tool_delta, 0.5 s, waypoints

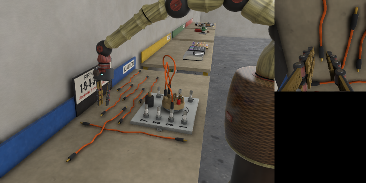R -174 502 1111, -4 99 -13, 95 -1 -31, 27. Base. Camera 572, 0 37 93, 100 -1 0

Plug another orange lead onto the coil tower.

R500503547501499500500 B500500500
